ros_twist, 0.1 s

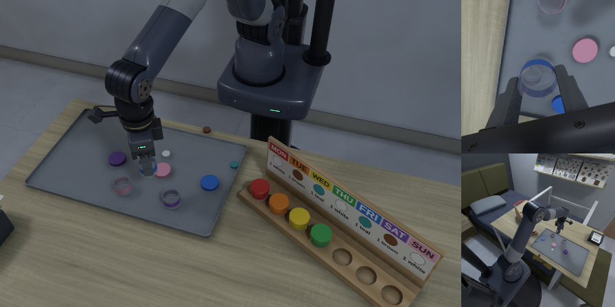R 575 -101 138, 1 0 -100, -84 -54 -1, 40. Base. Camera 1118 302 871, -63 -24 -74, -34 94 -1

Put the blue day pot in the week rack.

twist: {linear: {x: 0.015, y: 0.251, z: 0.003}, angular: {x: 0.00, y: 0.00, z: 0.00}}
gripper: {position: 0.035}
cmd_vel: {linear: {x: 0.000, y: 0.000}, angular: {z: 0.00}}
